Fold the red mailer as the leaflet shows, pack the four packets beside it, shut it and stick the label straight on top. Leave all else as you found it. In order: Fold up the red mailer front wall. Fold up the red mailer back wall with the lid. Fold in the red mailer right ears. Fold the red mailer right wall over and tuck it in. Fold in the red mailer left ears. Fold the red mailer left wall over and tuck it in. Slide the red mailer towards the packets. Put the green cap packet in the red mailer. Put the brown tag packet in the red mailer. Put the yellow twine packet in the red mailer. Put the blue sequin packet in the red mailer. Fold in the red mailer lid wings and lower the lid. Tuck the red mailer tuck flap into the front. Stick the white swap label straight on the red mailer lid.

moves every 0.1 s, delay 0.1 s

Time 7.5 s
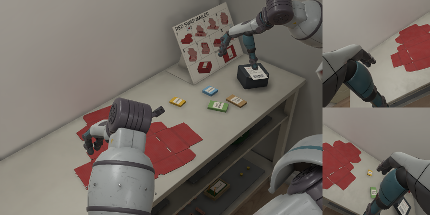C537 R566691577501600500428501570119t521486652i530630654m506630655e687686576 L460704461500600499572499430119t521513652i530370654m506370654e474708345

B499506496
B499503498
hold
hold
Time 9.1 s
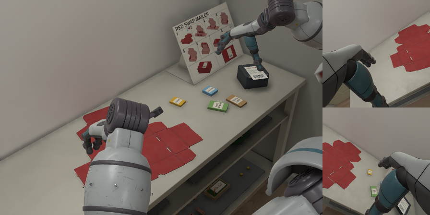C537 R567691576501600500429501570119t522470645i533648645m506658646e688686574 L459704461500600499571499429119t521513652i530370654m506370654e473708345

Ri501508494m500505498
hold
Rm500504499
Rm501504499
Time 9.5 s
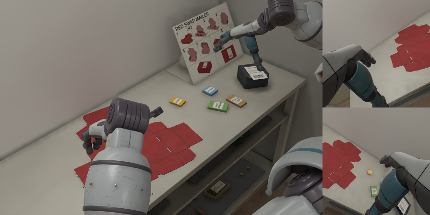C537 R567691576501600500429501570119t522470645i534658638m505664644e688686574 L459704461500600499571499429119t521513652i530370654m506370654e473708345

Lm500501500
Li497500500m500518500
Li494500500m500550485
Li493500499m502567457
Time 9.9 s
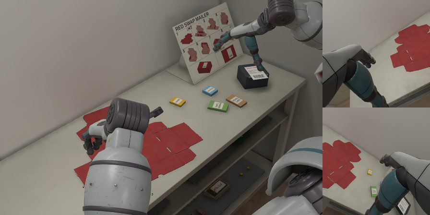C537 R567691576501600500429501570119t522470645i534659637m506668643e688686574 L459704461500600499571499429118t521514652i528371654m506380655e473708345

Li494500499m503554442
Lm503526455
Li499500500
Lm500502493
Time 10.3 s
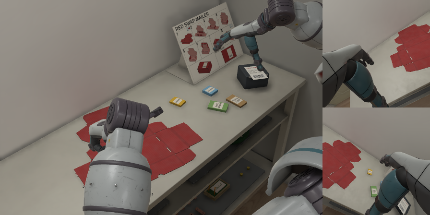C537 R567691576501600500429501570119t522469645i534659637m506668643e688686574 L459704461500600499571499429086t521514652i521371653m509445597e473708345

hold
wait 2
R499501499499500500500
R496503498497501501500
R493505496495501502500
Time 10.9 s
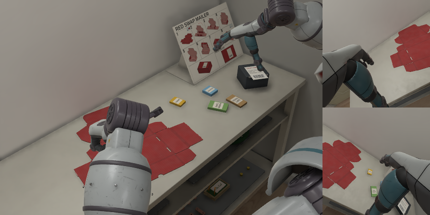C537 R567691575501600499429501570119t522469645i534659637m506668643e688686574 L459704461500600499571499429085t521514652i522371653m508446593e473708345

R490508493493501503500
R488510491490502504500e498504500
R485512489488503505500e498504500
R482513487485504506500e496507499
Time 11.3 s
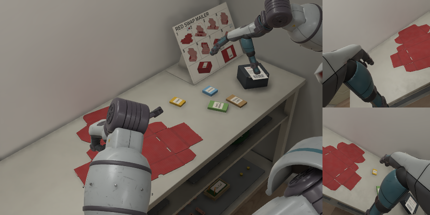C537 R562694572496599487431506572119t522469645i534659637m506668643e686689575 L459704461500600499571499429085t521514652i522371653m508446593e473708345

R479515484483505506500e494511499
R477515482480506507500e494511499
R476516481477507507500e494512499
R474515479474509507500e493514498
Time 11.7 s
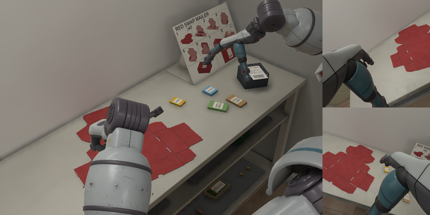C537 R554699565487594468434516574119t522469645i534659637m506668643e684692574 L459704461500600499571499429085t521514652i522371653m508446593e473708344

R472515478471510506500e491515498
R470514477469512505500e491515498
R469514478466513505500e491518497
R468512479464515504500e491519496
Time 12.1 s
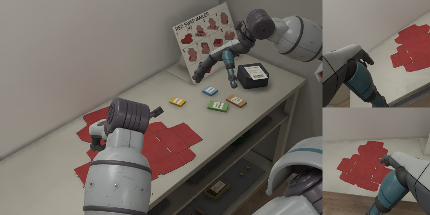C537 R541705554472569434444544570119t522469645i534659637m506668643e679699574 L459704461500600499571499429085t521514652i522371653m508446593e473708345

R469512482461517502500e491521494
R468509485459518500500e491521494
R467510488456519499500e490523493
R466511492454520497500e490524492
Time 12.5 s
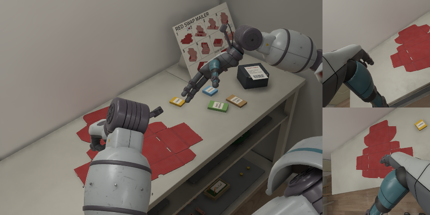C537 R529707547455532417455572552119t522469645i534659637m506668643e676706572 L459703461500600499571499429085t521514652i522371653m508446593e473708345

R465510498452521495500e490524491
R466511503449522493500e490524490
R467514508447522491500e491525489
R467516512446522490500e491524489
